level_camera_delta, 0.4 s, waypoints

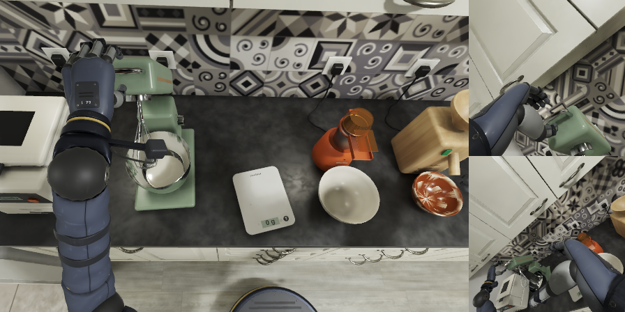R 311 297 75, -93 23 28, 32 15 94, 96, tips 15 -12 123, 21 106 124, 4 106 125, -13 107 122, -28 104 102. L -201 379 359, -7 61 79, 5 79 -61, 44, tips 15 -17 124, 21 -76 125, 4 -76 125, -12 -77 121, -27 -79 109. Camera 895, 3 89 45, 100 -4 0

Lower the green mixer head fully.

R500500500 L500502502500500500499t500500500i500500500m500500500r500500500l500500500
